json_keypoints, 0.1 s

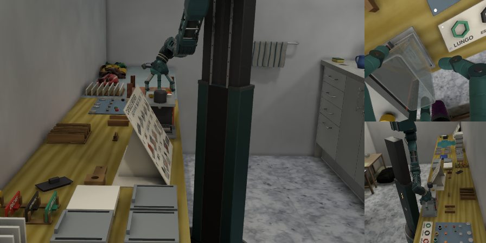R -127 -415 144, -1 0 -100, -97 25 1, 101, tips 0 -72 152, 29 17 150, -63 36 151. Base. Camera 1470 1143 620, -72 -63 -27, -66 75 3
{"arm": {"points": [-125.3, -415.0, 264.2, -67.9, -429.8, 143.5, -185.6, -399.8, 145.0], "thumb": [0.0, -71.7, 151.7], "index": [28.7, 16.6, 150.1], "middle": [-62.6, 36.1, 151.4]}, "base": [0.0, 0.0, 0.000]}

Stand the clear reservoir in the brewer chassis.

{"arm": {"points": [-124.6, -415.6, 262.7, -66.3, -430.7, 141.7, -186.8, -399.7, 143.7], "thumb": [0.0, -73.6, 151.8], "index": [31.3, 18.1, 150.1], "middle": [-63.5, 36.1, 151.4]}, "base": [-0.2, 0.0, 0.000]}
